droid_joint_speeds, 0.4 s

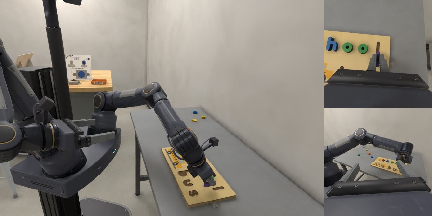R joints 25 -16 -22 131 56 86 50, 295 -226 293, 51 84 -17, 86 -52 4, 110. L joints -23 78 34 47 94 -77 92, 653 -83 64, 49 28 -83, 50 -87 0, 9. Torso joints 505. Base. Camera 581 -654 558, -21 91 -36, 97 24 5

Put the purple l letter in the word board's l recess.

[0.00, 0.00, 0.00, 0.00, 0.00, 0.00, 0.00, 0.00, 0.02, 0.03, 0.00, -0.09, 0.00, 0.02, -0.08, 1.00, 0.000, 0.000, 0.000, 0.000]
